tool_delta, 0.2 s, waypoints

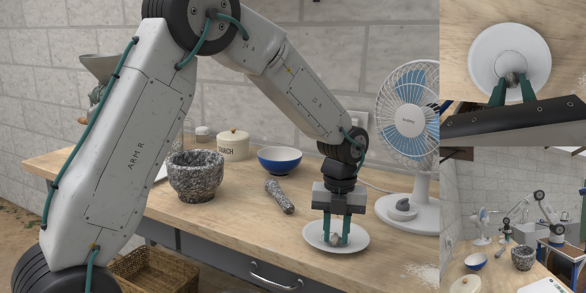R 247 478 776, 0 100 0, 96 0 -28, 27. Camera 1386, -1 31 95, 100 3 0

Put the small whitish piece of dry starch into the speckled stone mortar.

R504489473500500496497
